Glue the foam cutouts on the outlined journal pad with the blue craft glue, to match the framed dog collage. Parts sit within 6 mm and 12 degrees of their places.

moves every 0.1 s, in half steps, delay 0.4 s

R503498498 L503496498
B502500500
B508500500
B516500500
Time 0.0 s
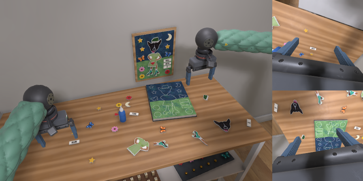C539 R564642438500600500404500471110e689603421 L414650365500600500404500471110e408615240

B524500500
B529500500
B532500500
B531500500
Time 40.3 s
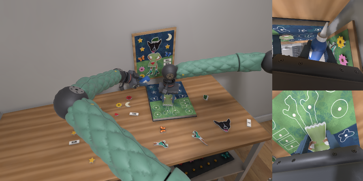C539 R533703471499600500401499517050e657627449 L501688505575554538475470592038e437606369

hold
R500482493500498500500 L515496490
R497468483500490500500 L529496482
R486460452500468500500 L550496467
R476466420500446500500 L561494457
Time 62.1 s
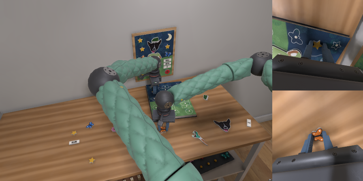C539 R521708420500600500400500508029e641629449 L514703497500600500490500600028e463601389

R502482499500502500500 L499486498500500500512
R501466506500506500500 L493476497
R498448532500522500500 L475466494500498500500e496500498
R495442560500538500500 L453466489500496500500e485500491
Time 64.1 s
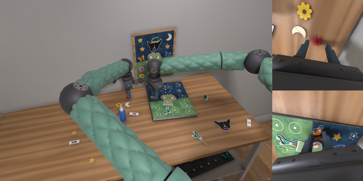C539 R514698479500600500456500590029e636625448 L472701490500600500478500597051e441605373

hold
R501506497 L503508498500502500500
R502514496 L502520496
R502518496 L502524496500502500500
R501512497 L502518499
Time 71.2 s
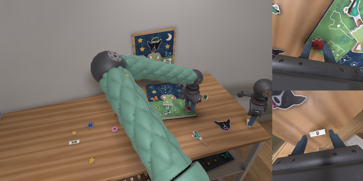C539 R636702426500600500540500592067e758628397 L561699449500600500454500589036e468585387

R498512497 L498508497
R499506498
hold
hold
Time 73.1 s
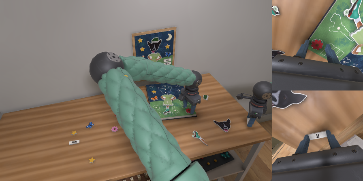C539 R636704426499600500538501593052e757630397 L559700448500600500453500588051e467585386

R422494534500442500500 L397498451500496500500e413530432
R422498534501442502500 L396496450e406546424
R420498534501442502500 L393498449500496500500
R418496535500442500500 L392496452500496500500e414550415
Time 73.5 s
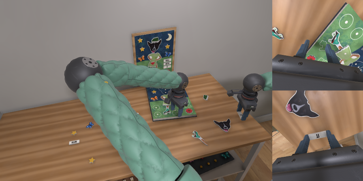C539 R623697431500600500499500600052e747624408 L538697439500600500451500587051e451582373

R420496534500442500500 L395498452498496501500e418562414
R420498534501440502500 L392500452498496501500e427552409
R420498534501440502500 L391498450e436540405
R421496533501442502500 L394494455500496500500e441550405
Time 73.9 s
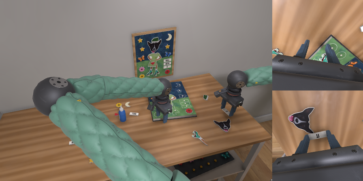C539 R607697438500600500459500591052e733622421 L517696429500600501449500586051e432587355

R421496533500442500500 L392496459e446556406
R422498534500444500500 L390500474500496500500
R421498535500442500500 L388496494501496502500
R425500535501442502500 L393498522
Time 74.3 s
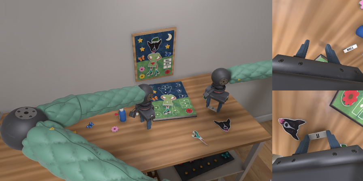C539 R590696446500600500425500566052e717621431 L495696420500600500447500585051e417596334

R427500534501442502500e418506530 L399500539499496503500e497510495
R436502530501450502500e426506525 L417510545e502506515
R447506524501458502500e433508521 L434518539e505508523
R465508515501470502500e456512513 L462522522500498500500
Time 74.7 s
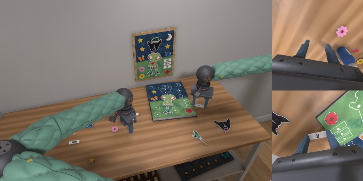C539 R574696453501600499405501530052e700621439 L472696416500600500445500583051e407605314

R483508506500482500500e470516509 L484520508
R497502502500492500500
R502500499 L503500501
hold
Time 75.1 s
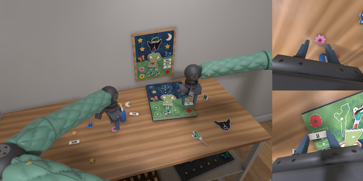C539 R561698459500600499400500497052e686621444 L455700424500600500443500582051e406607313

hold
hold
hold
R503498498 L504496500
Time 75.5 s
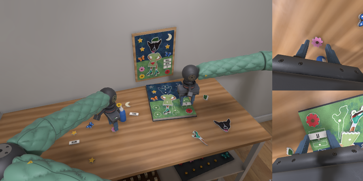C539 R559699460500600499400500491052e683622445 L454702425500600500443500582051e406608314

R506498499 L506496499
hold
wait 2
R501506497 L502508499
R502514496 L503518498
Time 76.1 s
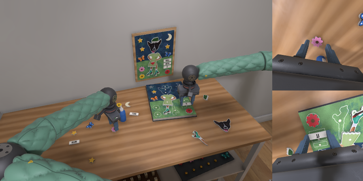C539 R559699460500600499400500491052e684623445 L454702425500600500443500582051e406608314

R502518496 L503522498
R502514499503500501500 L503518498e501524516
R502508499 L502510499e500532514
R501502497 L502504499e498526508
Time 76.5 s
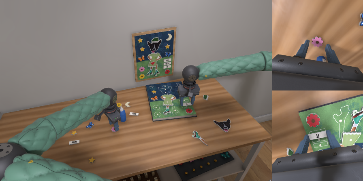C539 R560700459500600499400500491052e684623445 L454703425500600500443500582051e406609314

L502500499e501516513
hold
hold
hold
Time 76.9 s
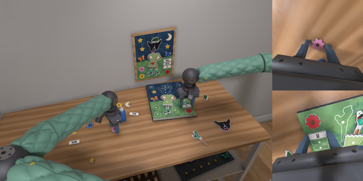C539 R560703459500600500400500491052e683625445 L454707425500600500443500582051e405612315

R502498499
hold
hold
hold
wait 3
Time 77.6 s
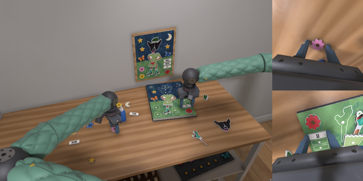C539 R560703459500600501400500491052e683624445 L454708425500600500443500582051e405614314

hold
R502498499500500500511 L502496499501498502480
hold
L503496498500500500500
R502498496
R502498496
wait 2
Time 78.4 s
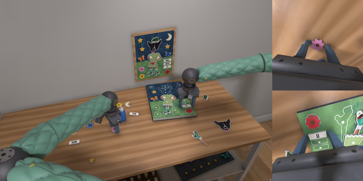C539 R560703459500600500400500491063e683624445 L454708425499600500442500581041e405614314

R503488498 L503480498
R503478493 L510460494
R505466474500494500500 L536442475500502500500
R509464450500486500500 L567440456500504500500e501478494
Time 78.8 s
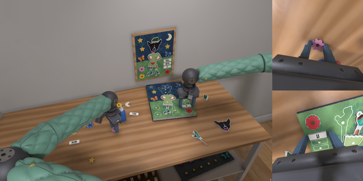C539 R560703459500600500400500491063e683624445 L455708425500600500442500582036e405614314

R511472434500482500500 L589458442500506500500
R512484429500482500500 L599480440
R511494427498480501500 L606496448500504500500
R510498425498480501500e500500500 L611498466500504500500e518488555
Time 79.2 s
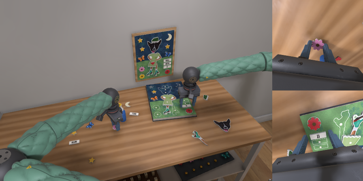C539 R560699456500600500401500489063e684623444 L459700422500600500443500582036e405612312

R510498425500482500500 L604498508499506498500e532480589
R512498424500482500500 L594498552499506498500e548480619
R513498426500482500500 L576498587
R513498426500480500500 L564498602500504500500
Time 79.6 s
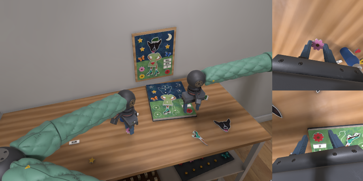C539 R562696442500600500403500475063e687621444 L479696411499600501446499584036e405610312

R511496423500480500500 L557496606500506500500
R509498424499482498500 L553496604e564498611
R511502423497482499500 L555496607503504501500e567502607
R511506427498482501500 L554496605503504501500e571504602
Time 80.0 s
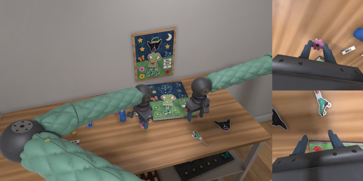C539 R564697426500600501407500463063e687621443 L497696423500600500448500586036e413606331

R510516440500484500500 L549502590503504501500
R506522454500486500500 L539504574502504499500
R504520472500490500500 L523508549
R502514485500494500500 L514510527
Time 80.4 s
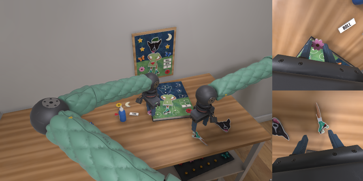C539 R566697411500600500413500451063e685620444 L507696445500600500451500587036e425604353

R501506494 L505506508
hold
hold
hold
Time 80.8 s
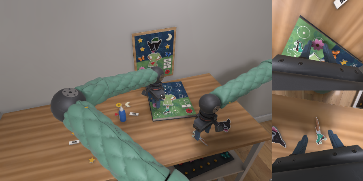C539 R567701403500600500418500443063e683623445 L514698459500600500453500588036e435606366

hold
L502498499
R499498498
Re498500501 L499498498
L499498498
hold
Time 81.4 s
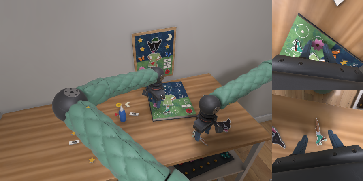C539 R567702403500600500418500443063e683624445 L515699460500600500453500588036e436607368

hold
hold
R501510497500500500465 L502506499
R500520496500502500500 L502514499
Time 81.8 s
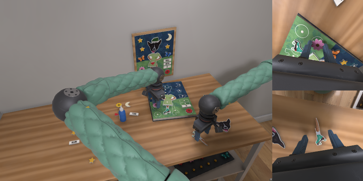C539 R567702403500600500418500443063e683623445 L515699460500600500453500588036e436607368

R500524496 L502518499
R501518497 L502512499
R501512497 L502508496
R501504497 L502502496501500502500
L501500497
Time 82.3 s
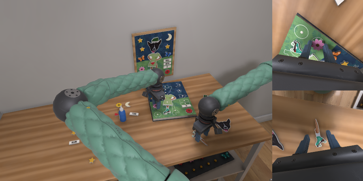C539 R567705403500600500418500443040e682625445 L515701460500600500453500588036e436608368

R502498499
hold
hold
R501498497500500500481 L502498499500500500511
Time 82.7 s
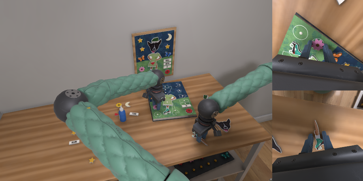C539 R567708402500600500418500443028e682627445 L515703460500600500453499588036e436609368

hold
hold
L501498497
Le508504509
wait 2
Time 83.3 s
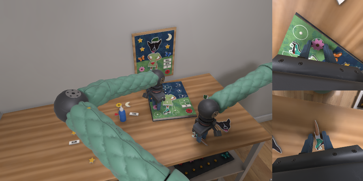C539 R567708402500600500418500443023e682627445 L515703460500600500453500588047e436609369

hold
R500484500500504500500 L498484497
R499468503500512500500 L492470491
R495458510500540500500e509482499 L472462470
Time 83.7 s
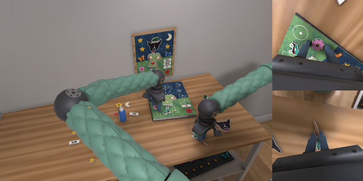C539 R567708402500600500418500443013e682627445 L515703460500600500453499588046e436608369

R492458517500568500500e503482498 L450466446500498500500e460490452
R485462528500582500500e500488500 L434476435e453492440
R481470538500584500500e498494501 L430486433e450500435
R480484543500584500500e494504501 L431498430498498501500e450512432
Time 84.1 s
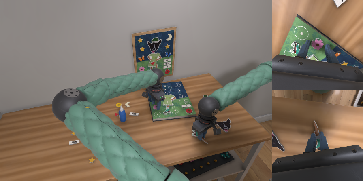C539 R567704403500600500414500449013e682625445 L513700459500600500453499588047e435607367

R479488546500584500500e492504503 L431500430e450514427
R479494546501584502500e488506503 L432498432500498500500e453514425
R480496548501586502500e488506503 L431496430500498500500e457510423
R479498546502586499500 L433494431e459514422
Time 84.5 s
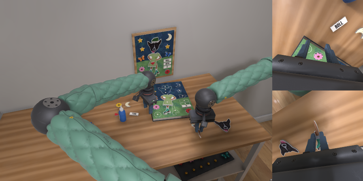C539 R563697410500600500400500504013e682622445 L500696446500600501452499588047e425605354

R480496548500586500500 L431496430498498501500e463514422
R479496546501584502500 L432498432e465520421
R480498548501586502500 L431498430500496500500e469518416
R479496546502586499500 L432494429
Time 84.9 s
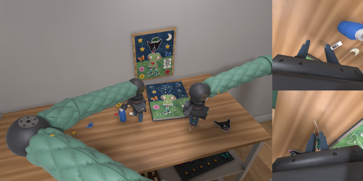C539 R559697419500600500420500560013e681621445 L486696432500600501451499587047e415606336

R479498546500586500500 L431496430
R477498547501586502500 L431496430498498501500
R480498548501586502500e479506504 L432498432e481524417
R480498548500586500500e473502505 L433498431498498501500e486524417
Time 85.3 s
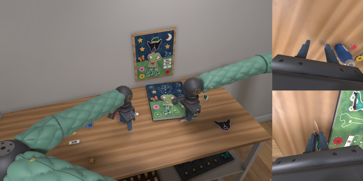C539 R554696429500600500468500595013e678621446 L471696418500600501449499586047e407609317

R480496548500584500500e470502505 L432496432500498500500e489528415
R480500548502586499500 L431496430500498500500e491532407
R480498548502586499500 L431496430500498500500e495534409
R481500545500584500500 L433500431498498501500e500532420
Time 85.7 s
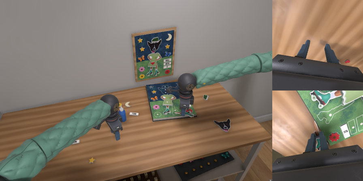C539 R549696439500600500528500596013e675622446 L457697404500600500448500586047e401614296

R479500546501584502500 L434502433498498501500
R482506539501576502500 L442512442
R487506532500564500500 L455520455501498502500
R494508520500544500500 L474522474
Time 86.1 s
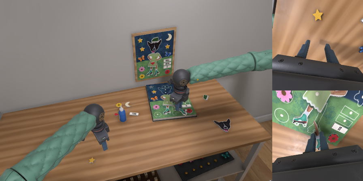C539 R545697449500600500578500563013e670622447 L443696390500600501447500585047e400621274

R497506511502526499500 L489518486
R499502503503512501500 L500508496
hold
hold
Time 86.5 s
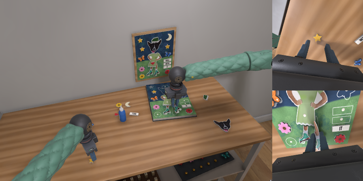C539 R541698457500600499599500517013e666623448 L431700379500600501446499584047e401628258

hold
hold
hold
R504498500
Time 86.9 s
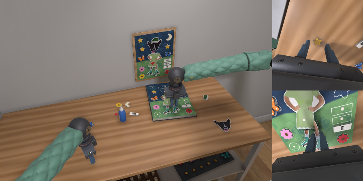C539 R540699457500600500600500509013e665623448 L431702378500600500446499584047e401629256

L503494501
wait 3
R502506496500504500500 L502508496500500500497
R502514496498508501500 L502520496
R503518498498508501500 L502524496
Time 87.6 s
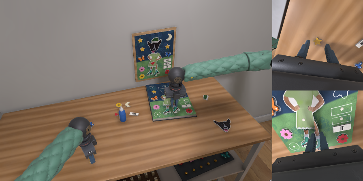C539 R540699458500600500600500509013e666623448 L431702378500600500446499584047e401629256

R503514501 L503518498
R502508499 L503510498
R501502497 L502504499
hold
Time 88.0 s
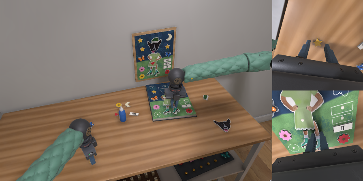C539 R541701457500600500600500506013e665624448 L431705378500600500446500584044e401629256

hold
hold
R502498499500500500511 L502496499500500500479
hold
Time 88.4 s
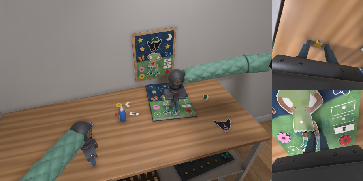C539 R541703457500600500600500505013e665626448 L431708378500600500446500584044e401630257

hold
R503498498
L503496498
hold
hold
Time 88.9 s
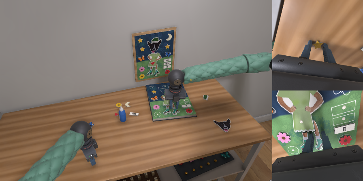C539 R540703457500600500600500505024e665626448 L431708378500600500446500584028e401630257

hold
R502490499500500500508 L503480501
R504480500 L508462505
R518470506501492502500 L529446524500498500500
R531466511502482503500 L555442546
R545472519503476505500 L575454567498498501500e492448609
R551482522503472505500e545496493 L584478575500498500500e498448626
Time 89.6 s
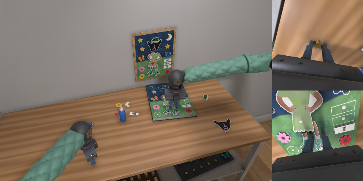C539 R541703457500600500600500505024e665626448 L431707378500600500446500584028e401630257

R553490521503472505500e547500492 L585492579500496500500e503450630
R550490520504472507500e546502490 L585498576e509460631
R553494521506472506500 L585496576502498499500e515462630
R553496521506470506500 L585496576502498499500e520464627
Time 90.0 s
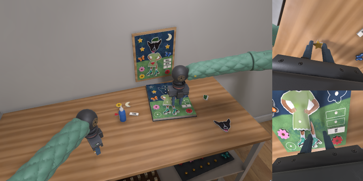C539 R546697460498600501599502515032e672624447 L440697387500600500445500584028e400624268

R553496521505470504500 L586496578502496499500
R554496523505472504500 L586496578
R553498521505472504500 L584498575500498500500e538478625
R553498521506472506500 L583496576500498500500
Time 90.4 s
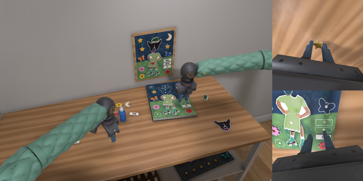C539 R556696464494600503594505534032e684623445 L456696403500600500443500582028e401615292

R554496523506472506500 L585496576
R554498523508472505500 L586496578500496500500e552494621
R553496521508472505500 L586496578e560488618
R552496519507472503500 L585496576502496499500
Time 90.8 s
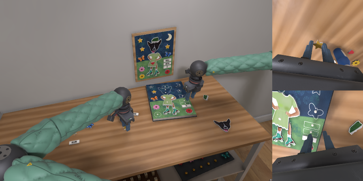C539 R567696469490599505584506553032e695624441 L474696419500600500442500581028e407609317

R553498521507472503500 L585498576
R551500522508472505500 L583496576503498501500e566506602
R551504522508474505500 L583496576501498502500e573502603
R550508520509474504500 L584498577500498500500e580504601
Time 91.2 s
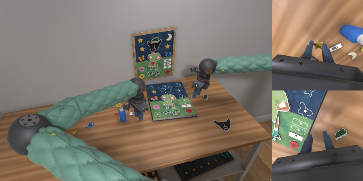C539 R577696474485599507572506569032e707625437 L491696436500600499440501580028e417605340

R541514517508476502500 L584498577502496499500e581512596
R531518511507478503500 L584496577e582516590
R516514507506486501500 L583496576e585518586
R504510500503492501500 L580498575500498500500e586522581
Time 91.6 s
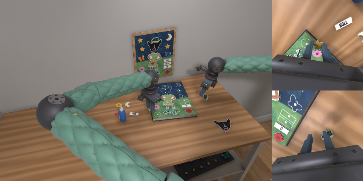C539 R588697479481598508557504582032e717627432 L508696452500600500439500579028e429604359

L581498577500496500500e592522579
L583496576e598524578
L584498577503498501500e603526575
L582498574503498501500e601530567
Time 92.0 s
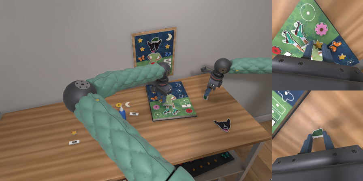C539 R595701482478597510544501590032e723629428 L525696468500600500437500578028e445605376

L572500566502496499500e596530560
L557504554
L536510534
L521510518
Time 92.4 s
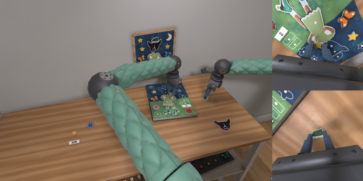C539 R595702482477597510542501591032e723630428 L542696484500600499436500576028e463607391

L505504504
hold
hold
hold
